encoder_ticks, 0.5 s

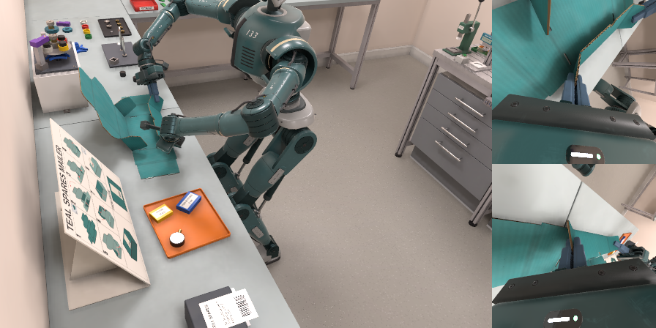R joints 80 58 -101 104 -60 49 -13, 419 -143 46, -7 66 -75, -63 55 54, 2. L joints 92 53 -117 101 -48 45 -22, 422 137 45, -10 -66 -75, -65 -52 55, 2. Torso joints 354. Base. Camera 641 1271 915, -32 -70 -64, -93 35 8
2958,2706,901,3232,1366,2609,1899,2,3099,2650,716,3202,1500,2564,1802,2,354,0,0,2048

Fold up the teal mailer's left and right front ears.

2968,2687,914,3253,1259,2675,1583,0,3114,2630,724,3224,1377,2614,1512,0,354,0,0,2048
